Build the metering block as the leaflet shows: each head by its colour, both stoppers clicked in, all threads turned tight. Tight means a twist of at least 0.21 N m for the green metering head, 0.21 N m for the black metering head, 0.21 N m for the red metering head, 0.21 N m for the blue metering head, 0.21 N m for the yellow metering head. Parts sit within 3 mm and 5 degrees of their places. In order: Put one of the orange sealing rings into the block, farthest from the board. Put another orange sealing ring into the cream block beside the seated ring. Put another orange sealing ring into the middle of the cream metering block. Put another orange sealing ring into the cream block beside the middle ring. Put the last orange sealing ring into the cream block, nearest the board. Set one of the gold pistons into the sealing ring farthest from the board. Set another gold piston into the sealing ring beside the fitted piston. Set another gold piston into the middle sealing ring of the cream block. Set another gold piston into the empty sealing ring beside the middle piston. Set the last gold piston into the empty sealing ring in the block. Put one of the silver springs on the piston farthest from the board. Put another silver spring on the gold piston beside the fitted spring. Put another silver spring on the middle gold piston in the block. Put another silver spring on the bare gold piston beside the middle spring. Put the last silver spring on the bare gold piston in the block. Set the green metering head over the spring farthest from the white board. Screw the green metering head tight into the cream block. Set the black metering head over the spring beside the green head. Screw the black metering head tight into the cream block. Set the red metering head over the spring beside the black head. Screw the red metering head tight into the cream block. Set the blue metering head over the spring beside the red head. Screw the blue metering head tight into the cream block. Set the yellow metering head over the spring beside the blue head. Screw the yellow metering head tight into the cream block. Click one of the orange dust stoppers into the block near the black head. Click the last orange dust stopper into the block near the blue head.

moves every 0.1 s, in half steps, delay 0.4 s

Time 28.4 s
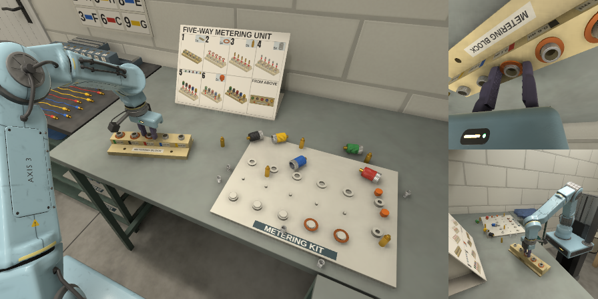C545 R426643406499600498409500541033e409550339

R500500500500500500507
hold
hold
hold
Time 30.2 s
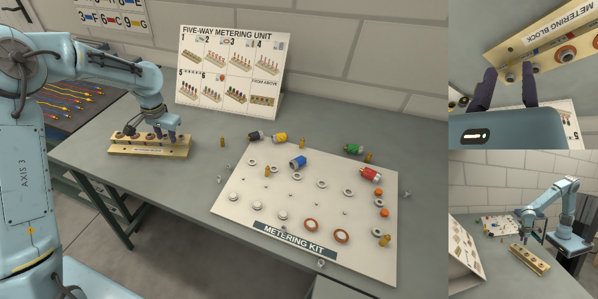C545 R446636392500600499409500541040e418540330

R600498429e547492482
R598498431
R598502431
R600502431
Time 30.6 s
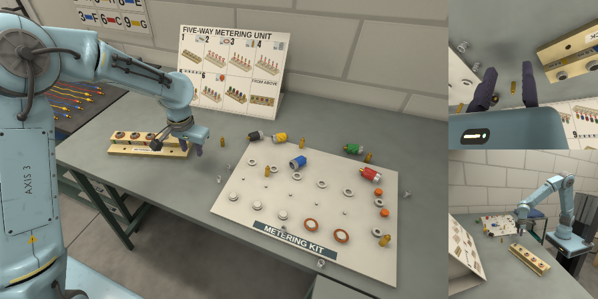C545 R468635377499600500409500541040e430535323

R598500431500500498500
R596500431
R596502431
R598502431
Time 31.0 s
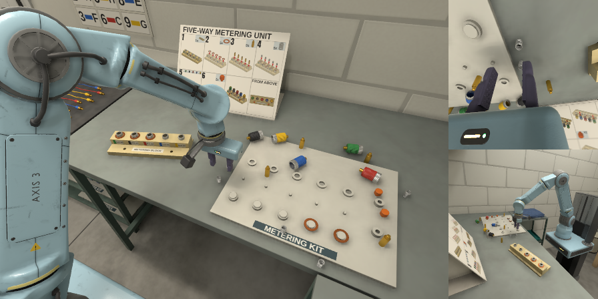C545 R490635362499600500409499541040e442533319

R598504431
R598506429
R591508436e559524489
R579510443
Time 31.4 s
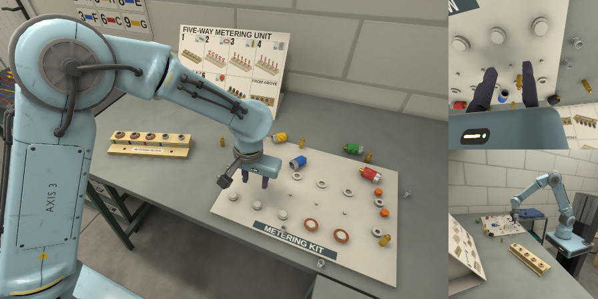C545 R512636346500600500409500541040e455535315

R559518459
R536528475
R517528490
R504518498
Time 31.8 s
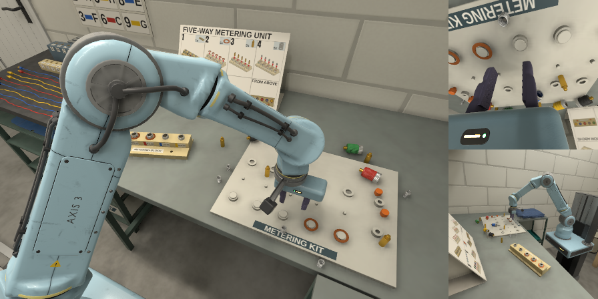C545 R533637332500600500409499541040e469539311

hold
R500502500
hold
hold
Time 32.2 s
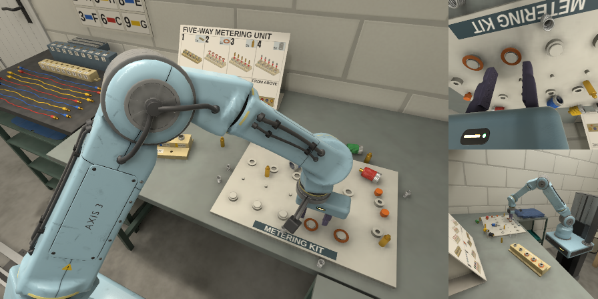C545 R542642326500600500409499541040e477543310

hold
R498508500498500500500
R498518500496500502500
R498524500
R500522500
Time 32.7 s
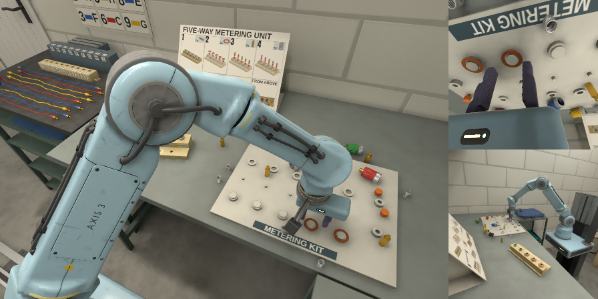C545 R542643325500600500409500541040e477544311

R502514500
R504508500
hold
hold
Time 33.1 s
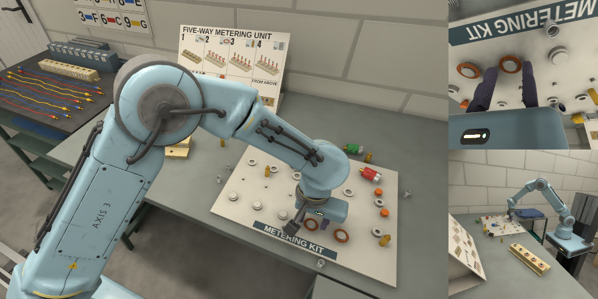C545 R542647325499600499409499541040e478546312

R500500500
hold
R500500500500500500491
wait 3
R500498500
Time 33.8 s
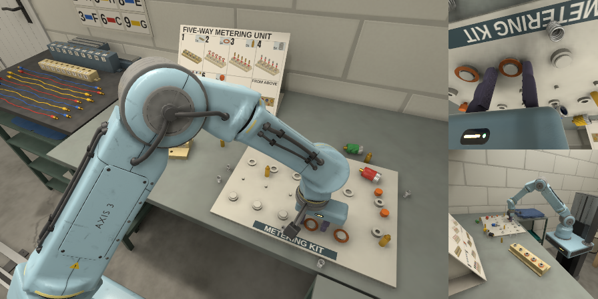C545 R542648325499600499409499541040e479547312

R500482500500500500497
R496464502
R479456516
R459458532
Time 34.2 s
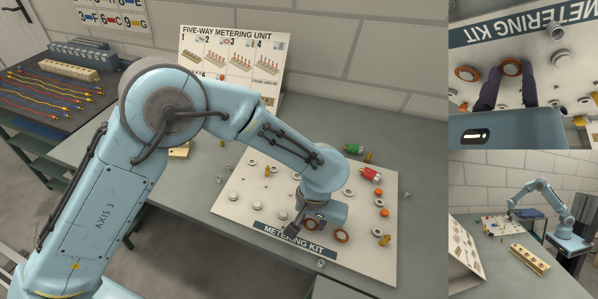C545 R542648325499600499409499541033e479547312

R434468550502500500500
R421480563502500498500
R414488570e434480524
R410494572e434484524
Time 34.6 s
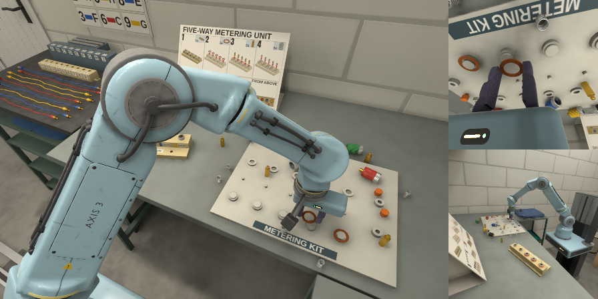C545 R539641328499600499409500541033e476543311

R410496570e440488520
R410496570e443490519
R410498570e443494519
R410500570e445496519
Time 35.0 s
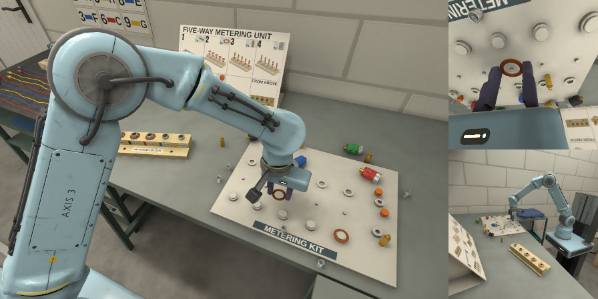C545 R521636341500600499409500541033e462537314

R412500570e447500519
R410498572502500502500e448502521
R410500572e450504523
R410500570
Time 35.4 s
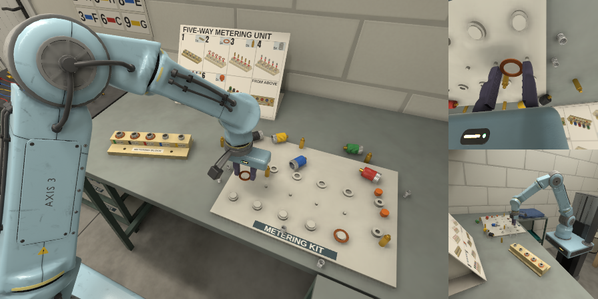C545 R501636357500600499409501541033e449535319

R410502570
R410502570
R410502570
R410502572
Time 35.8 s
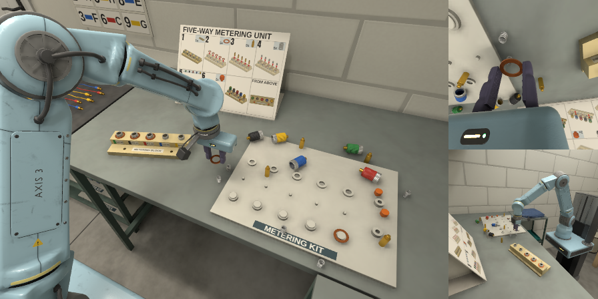C545 R481636372500600500409500541033e437536323

R414502570
R417502564
R429500557
R444502545
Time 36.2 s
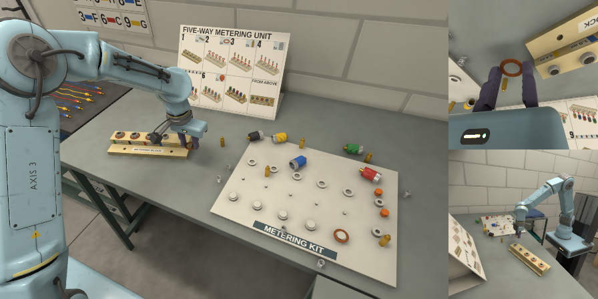C545 R461636388500600500409500541033e427539329

R461508532
R476512518e483516514
R489512509
R498508502
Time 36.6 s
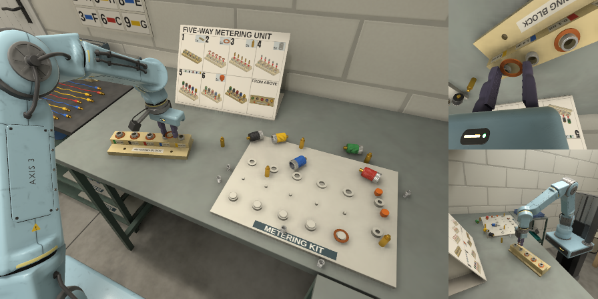C545 R444636401500600500409500541033e418544334

R502502500
hold
R500500500
hold
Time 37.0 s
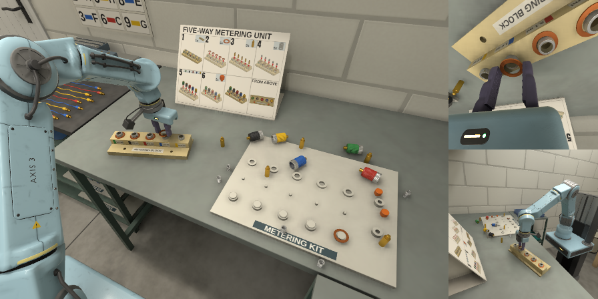C545 R439639405500600500409500541033e415547337

hold
R502506500498500500500
R502510500
R502514500498500500500
R500514500
R500512500
R500508500
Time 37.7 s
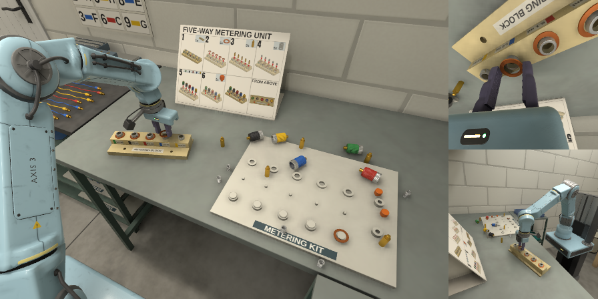C545 R439639404500600499409500541033e415548338

R500506500
R500506500
hold
hold
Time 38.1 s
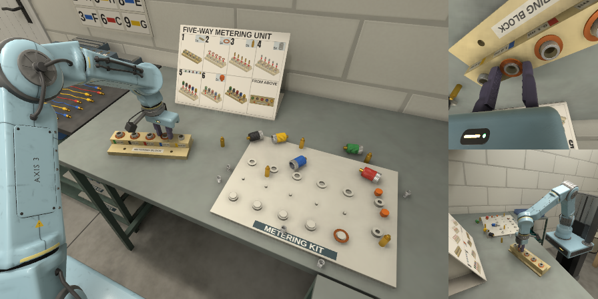C545 R440642404500600498409501541033e415549339

R500500500500500500507
hold
hold
hold
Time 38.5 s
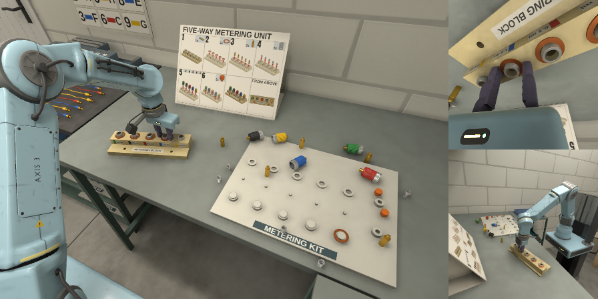C545 R440643404500600498409501541033e415550339

hold
R498496502
R498492502
R500478498
R509468491
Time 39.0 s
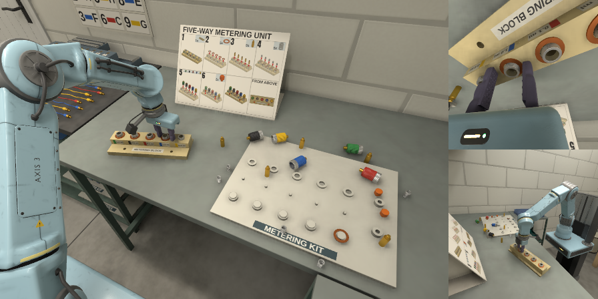C545 R440643404500600498409501541040e415549339

R532472477
R557482461
R573488445502500500500
R583492436
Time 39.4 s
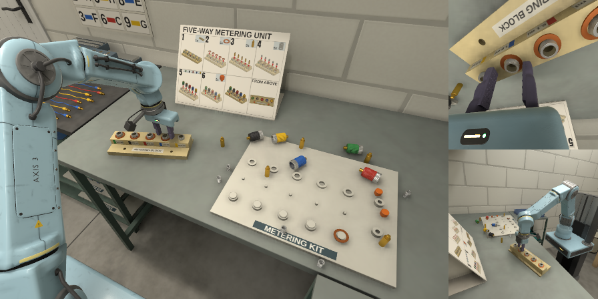C545 R440640404500600499409500541040e415548338

R588496432
R592498431e542480474
R592498431
R592498431
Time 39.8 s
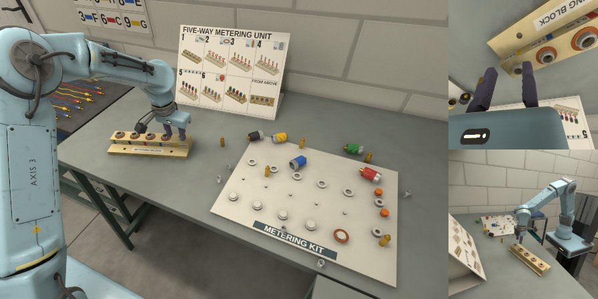C545 R453636395500600499409500541040e421543333

R592498431
R590500432
R592500431
R592500431500500498500
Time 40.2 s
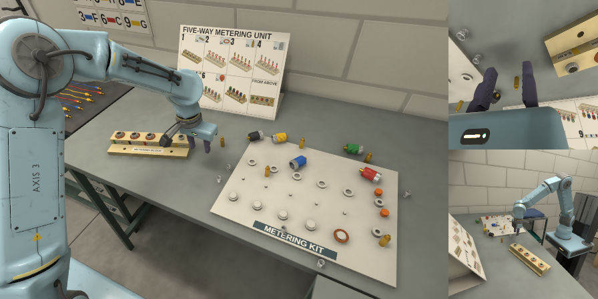C545 R473635380500600500409500541040e431538327

R592500431
R592500431e549504484
R592500431e551508485
R590500432e555510483
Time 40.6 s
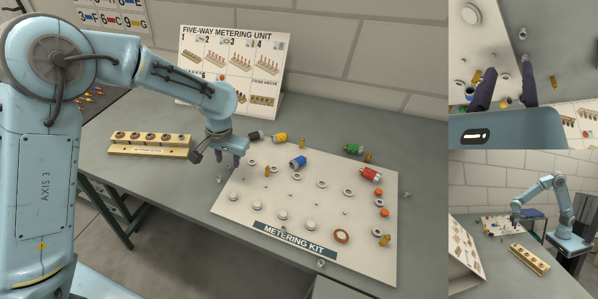C545 R494635365500600500409500541040e443536322

R590500432e557512483
R592502431
R592504429
R592504431
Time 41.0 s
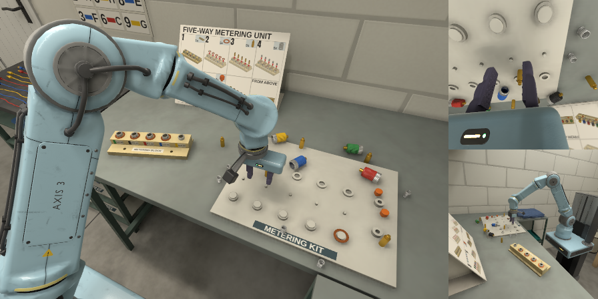C545 R515635350500600500409500541040e454536318

R590504434
R586506434
R577510441
R564514452
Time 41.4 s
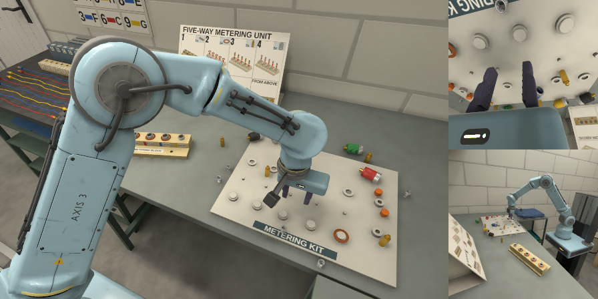C545 R535636334500600500409500541040e468540313

R541524470
R521530484
R510522495
R504512498
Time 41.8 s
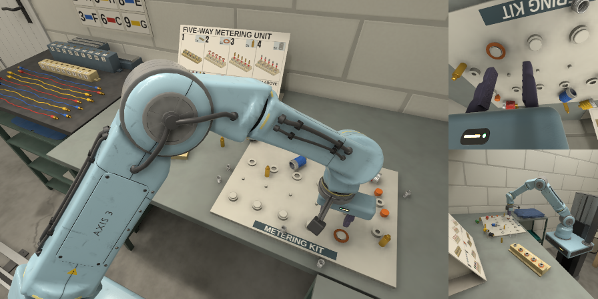C545 R553638321500600500409500541040e482546308

hold
hold
hold
hold
